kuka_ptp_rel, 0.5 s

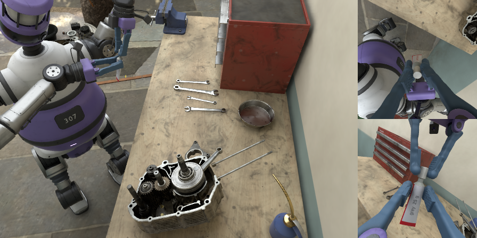R joints 102 10 -77 122 -148 37 -115, 299 205 315, 20 98 -6, 97 -18 17, 22. L joints 7 135 36 110 -20 87 127, 298 228 355, 9 -32 -94, 99 -5 12, 13. Torso joints 180. Camera 1068 -105 961, -51 38 -77, 61 79 -1

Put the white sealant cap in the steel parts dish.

R: PTP_REL {A1 -0.07, A2 -0.05, A3 -0.06, A4 -0.08, A5 -0.05, A6 -0.04, A7 -0.02}
R: GRIP(20.6)
L: PTP_REL {A1 -0.99, A2 -0.57, A3 1.14, A4 -5.26, A5 -1.80, A6 5.28, A7 -2.45}
L: GRIP(0.4)
